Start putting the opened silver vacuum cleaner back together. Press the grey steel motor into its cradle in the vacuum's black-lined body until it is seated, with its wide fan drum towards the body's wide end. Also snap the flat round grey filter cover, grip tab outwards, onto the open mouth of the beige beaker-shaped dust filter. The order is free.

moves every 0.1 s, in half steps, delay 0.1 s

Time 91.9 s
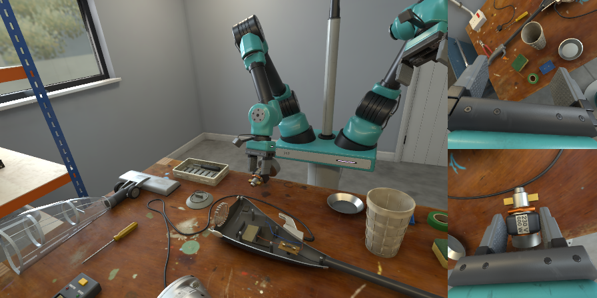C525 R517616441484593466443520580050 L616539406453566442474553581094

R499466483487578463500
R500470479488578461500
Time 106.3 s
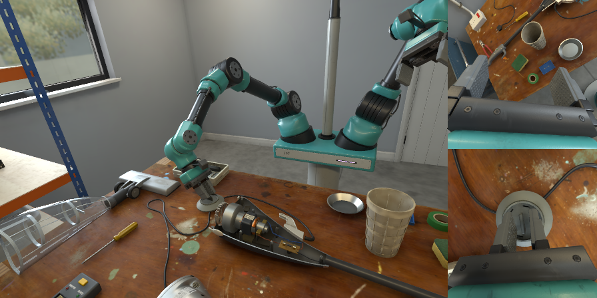C525 R472631430545582464437501423013 L616539406453566442474553581094

hold
hold
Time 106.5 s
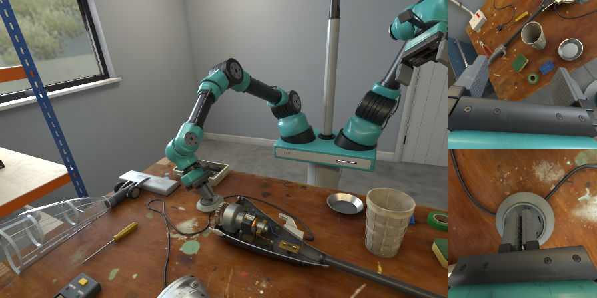C525 R472631430545582464437501423005 L616539406453566442474553581094

hold
R500494500
R501480498
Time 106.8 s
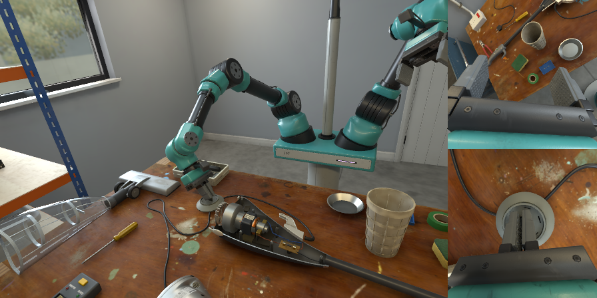C525 R472631430545582464437501423005 L616539406453566442474553581094

R505448497500502500500
R511418493
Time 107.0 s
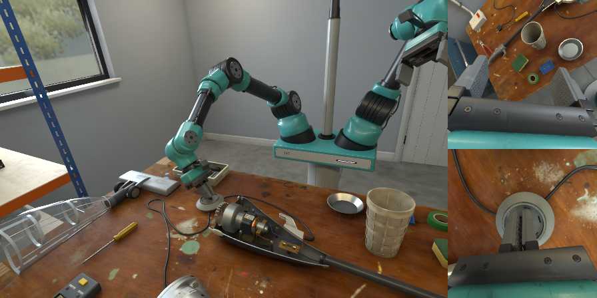C525 R472628430545582464437501423005 L616539406453566442474553581094

R530400483500504500500
R552404473502506501500
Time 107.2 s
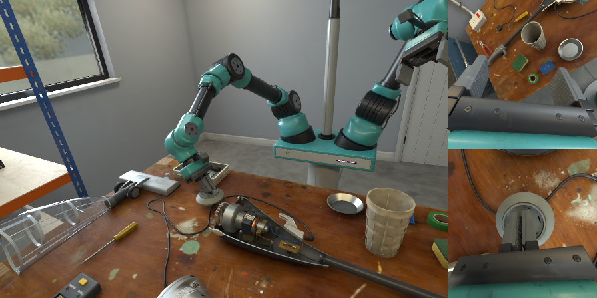C525 R474618429545582464436501423005 L616539406453566442474553581094

R575420461500506503500
R590438453500506503500
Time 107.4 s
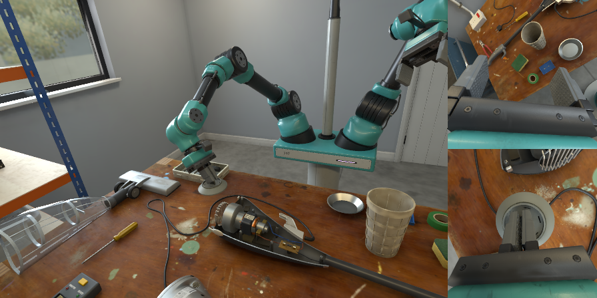C525 R480608425543582463434501425005 L616539406453566442474553581094

R601456449502508501500
R603464446502508501500
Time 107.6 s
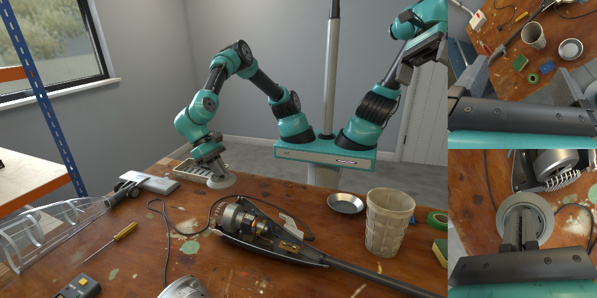C525 R491602420541583462432500427005 L616539406453566442474553581094

R604470444502508501500
R606470445502508501500
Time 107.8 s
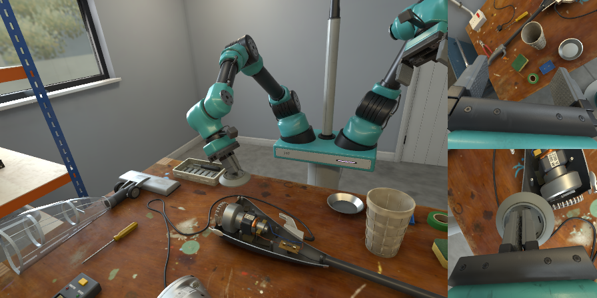C525 R505598412539583461429501429005 L616539406453566442474553581094

R605470447502508501500
R603470446502508501500
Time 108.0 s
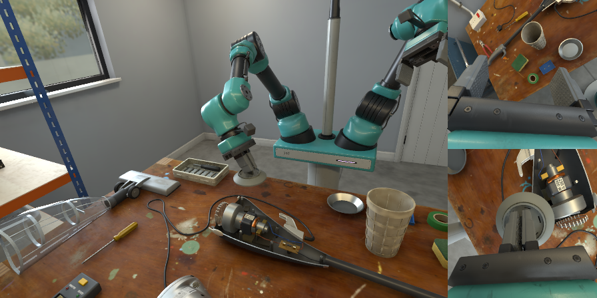C525 R513595407538584461428501431005 L616539406453566442474553581094

R603470446500508503500
R606468445500508503500
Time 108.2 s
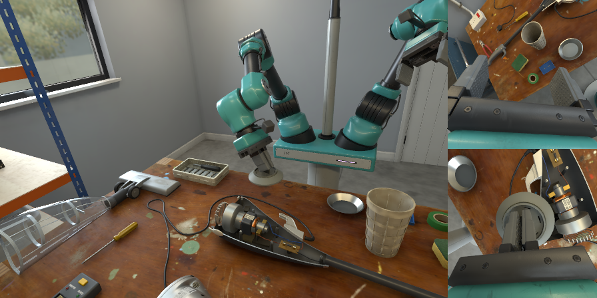C525 R524592401536584460425501433005 L616539406453566442474553581094

R604468444502508501500
R603470446502508501500
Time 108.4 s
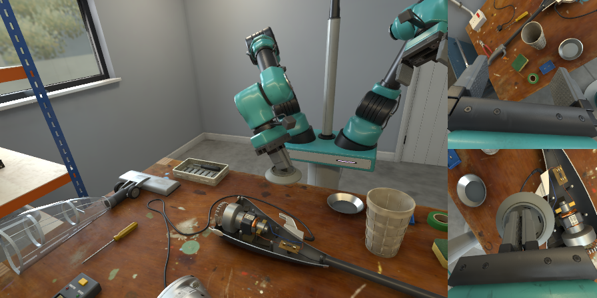C525 R536588395534585460424500436005 L616539406453566442474553581094

R603470446499508502500
R606470445499508502500
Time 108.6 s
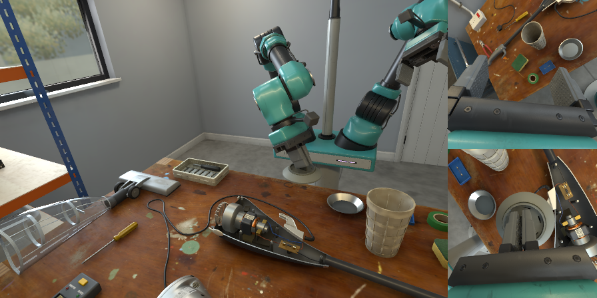C525 R550584388532585459421500438005 L616539406453566442474553581094

R602474447502506501500
R594478451502504501500
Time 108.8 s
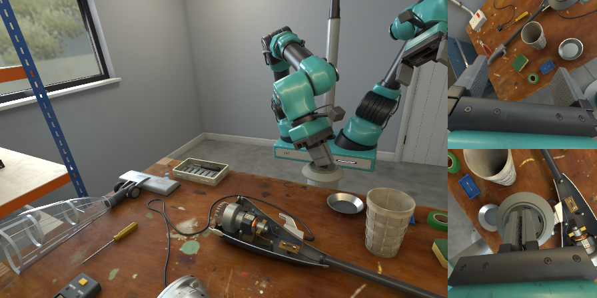C525 R558582383531586458420500440005 L616539406453566442474553581094

R566492464500504500500
R541502479
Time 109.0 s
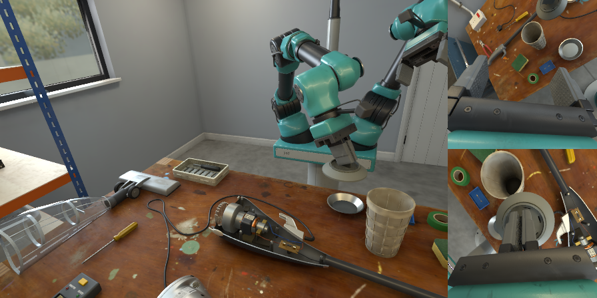C525 R568580378530586459419500441005 L616539406453566442474553581094

R516504493
R505502497
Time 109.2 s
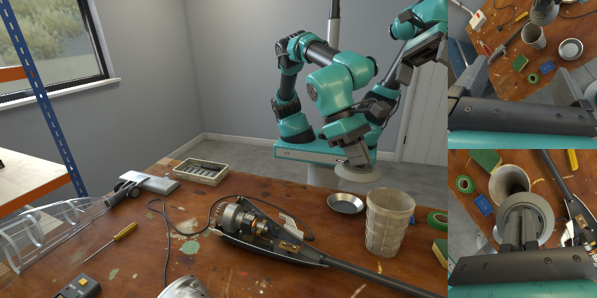C525 R571581377530586458419500442005 L616539406453566442474553581094

hold
hold
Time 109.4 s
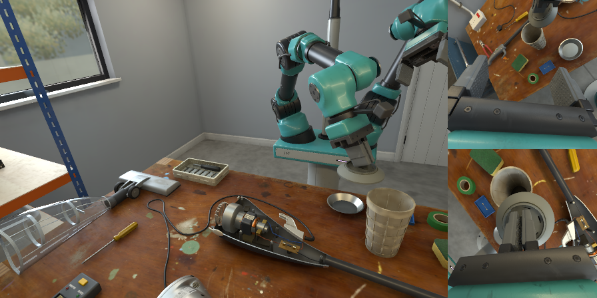C525 R571581376530586458419500442005 L616539406453566442474553581094

R511502493
R527506483
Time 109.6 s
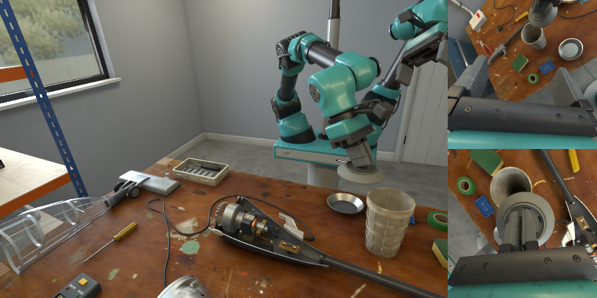C525 R571581376530586458419500442005 L616539406453566442474553581094

R549514470
R562524461
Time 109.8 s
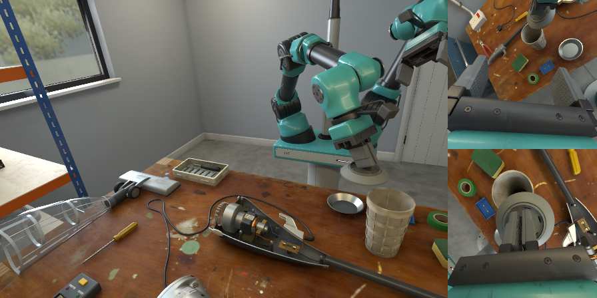C525 R575582374530586458419500442005 L616539406453566442474553581094

R556544464
R539556475
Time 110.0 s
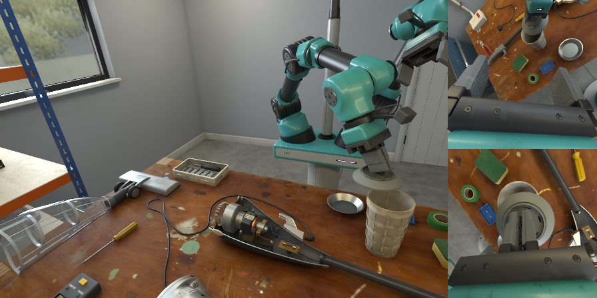C525 R582585369530586458419500442005 L616539406453566442474553581094

R517550489
R505536497
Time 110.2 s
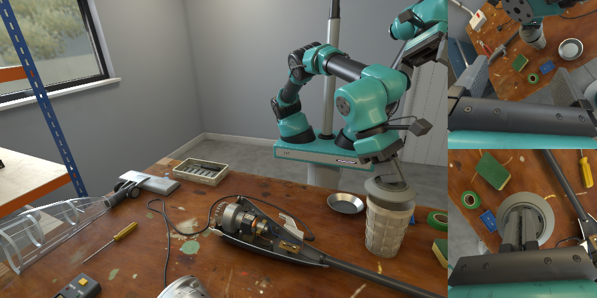C525 R585591367530586458419500442005 L616539406453566442474553581094

R497526500
R499524502
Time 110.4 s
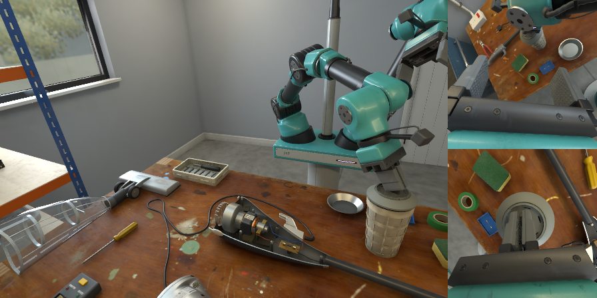C525 R586594367530586458419500442005 L616539406453566442474553581094

R500530500
R500538500
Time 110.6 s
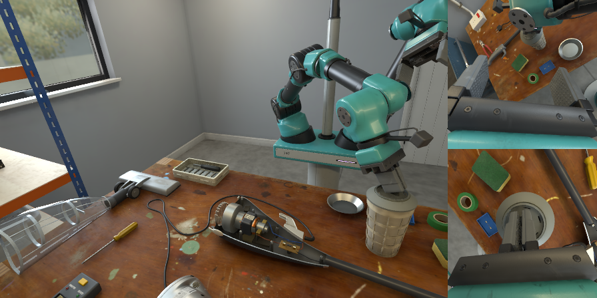C525 R586594367530585457419500442005 L616539406453566442474553581094

R498544499
R498548499
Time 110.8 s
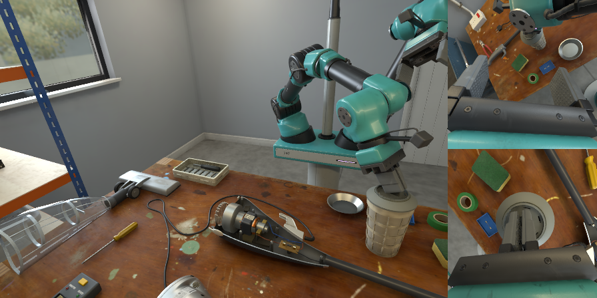C525 R586594367530585457419499442005 L616539406453566442474553581094

hold
R498546499
R498532499
R498516499
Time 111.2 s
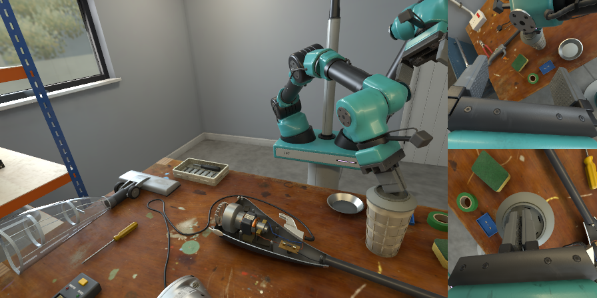C525 R585594367530585457419499442005 L616539406453566442474553581094

R500504500
R499492502
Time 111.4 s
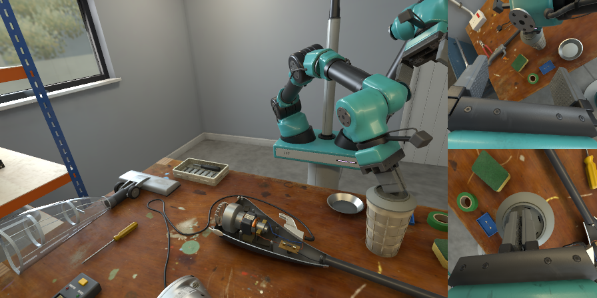C525 R585594367530585458419500442005 L616539406453566442474553581094

R495486506
R491482511
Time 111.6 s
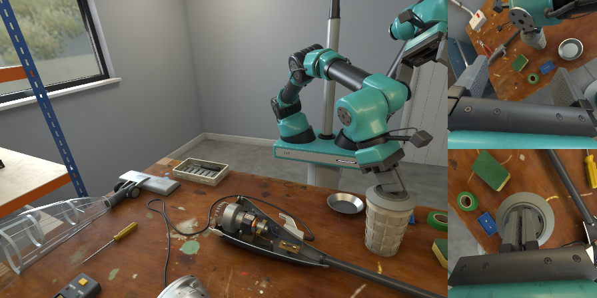C525 R585593368530586458419500442005 L616539406453566442474553581094

R492488509
hold
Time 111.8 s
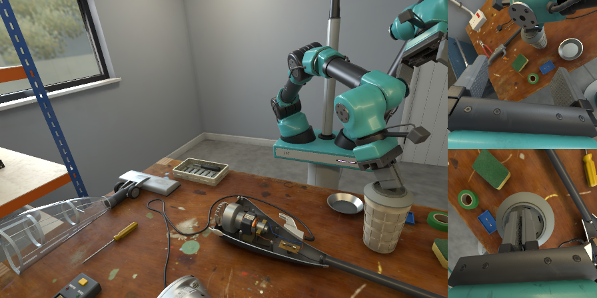C525 R584592369530586458419500442005 L616539406453566442474553581094

hold
hold
R505506494
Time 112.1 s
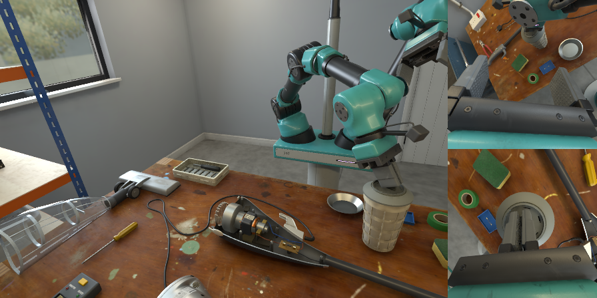C525 R584592369530586458419500442005 L616539406453566442474553581094

R510514488
R508514491
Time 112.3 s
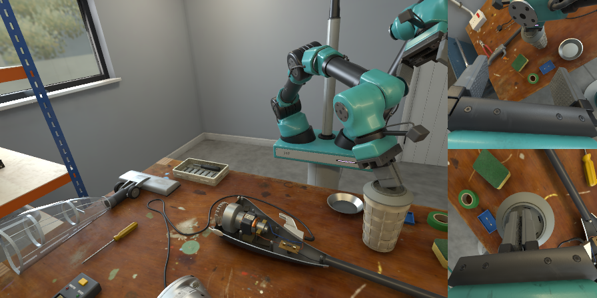C525 R585593367530586458419500442005 L616539406453566442474553581094

R503510497
R500508500
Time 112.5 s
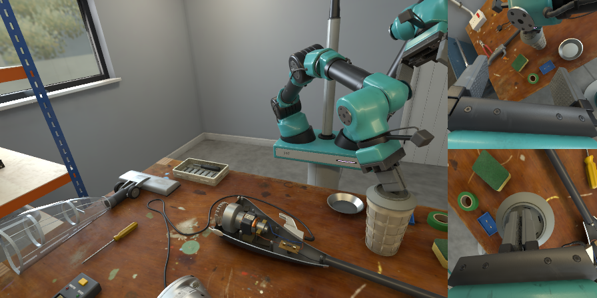C525 R585594367530586458419500442005 L616539406453566442474553581094

R500508500500500500519
hold
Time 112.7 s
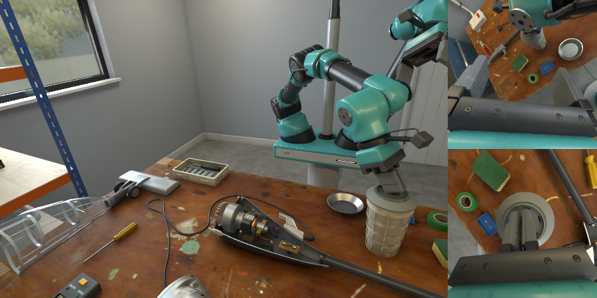C525 R586594367530586458419500442005 L616539406453566442474553581094

hold
hold
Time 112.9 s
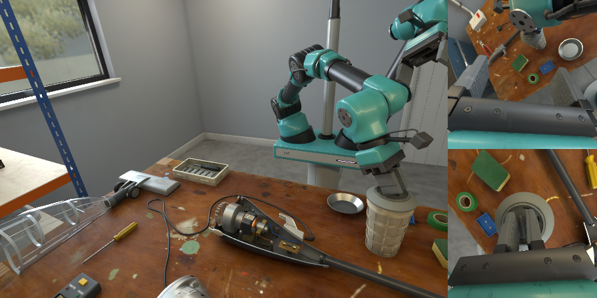C525 R585595367530586458419500442024 L616539406453566442474553581094

R500502500
R499498502
R497488503
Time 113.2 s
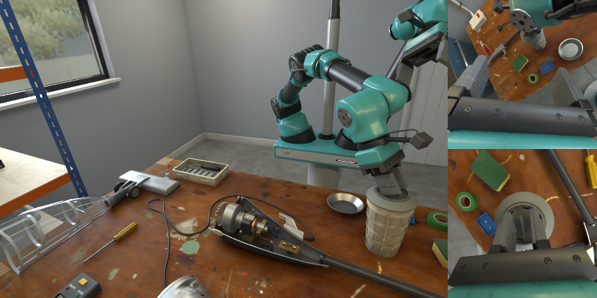C525 R585595367530586458419500442024 L616539406453566442474553581094

R494464510
R490442521
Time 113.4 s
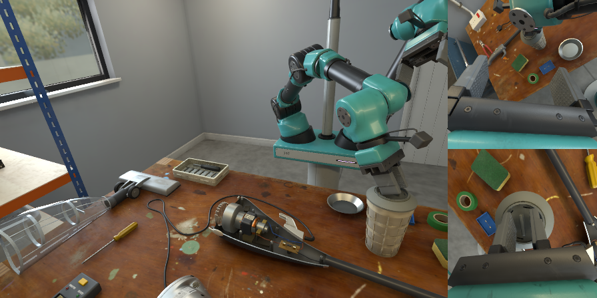C525 R585593368530586458419500442024 L616539406453566442474553581094

R489430535
R488426545
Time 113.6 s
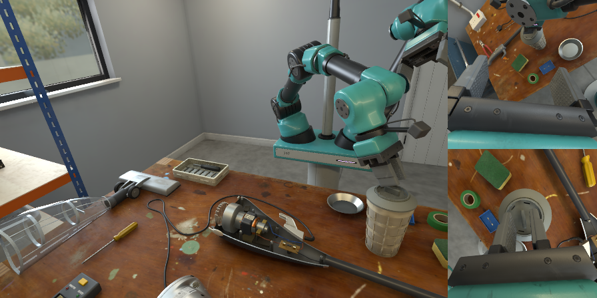C525 R584586370530586458419500442024 L616539406453566442474553581094

R490428552500502500500
R492436553
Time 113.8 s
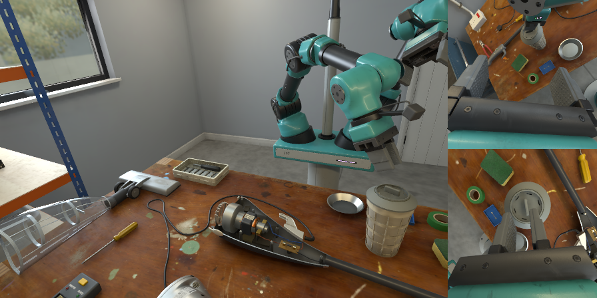C525 R583578376530586458419500442024 L616539406453566442474553581094

R495452543
R498470527503502500500
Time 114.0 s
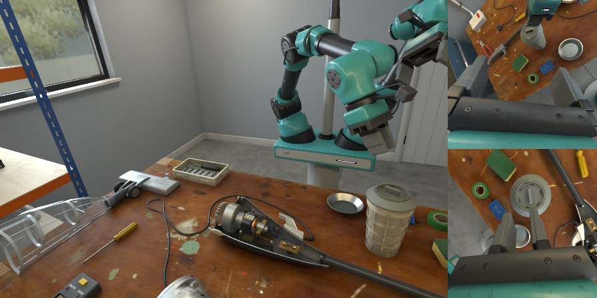C525 R582572381529586457418499443024 L616539406453566442474553581094

R500488513
R500496503500500500500
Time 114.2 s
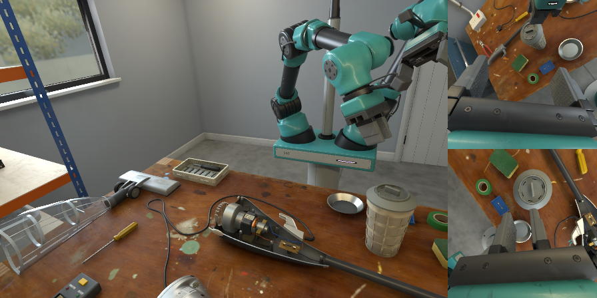C525 R582569384529586458418500443024 L616539406453566442474553581094

hold
R500500500
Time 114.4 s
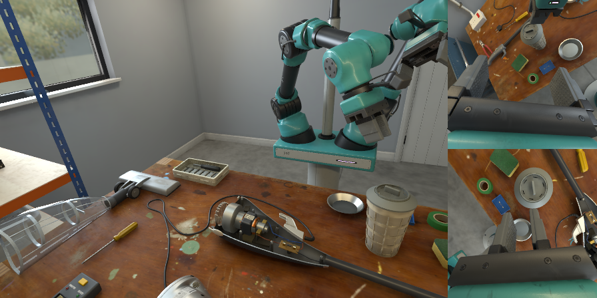C525 R582569384529586458418500443024 L616539406453566442474553581094

hold
hold
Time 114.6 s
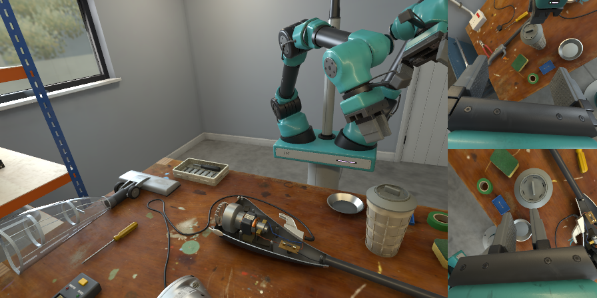C525 R582569384529586458418500443024 L616539406453566442474553581094

hold
hold
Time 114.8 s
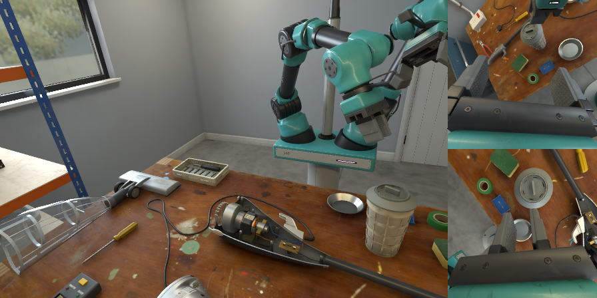C525 R582569384529586458418500443024 L616539406453566442474553581094

hold
hold
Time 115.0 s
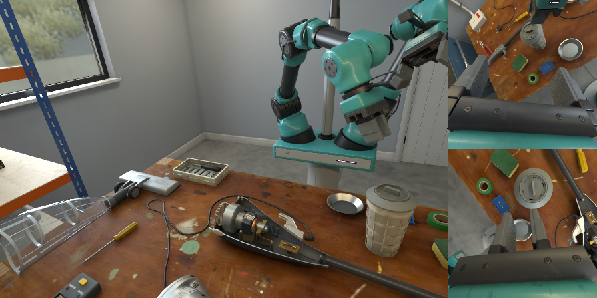C525 R582569384529586458418500443024 L616539406453566442474553581094

hold
hold
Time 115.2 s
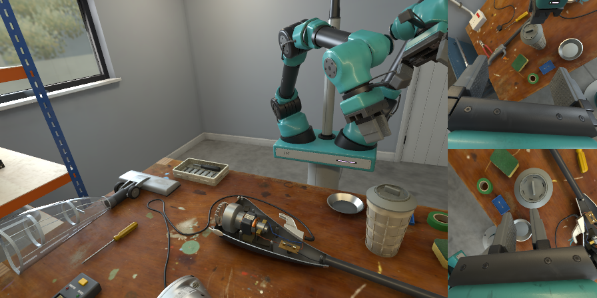C525 R582569384529586458418500443024 L616539406453566442474553581094

done
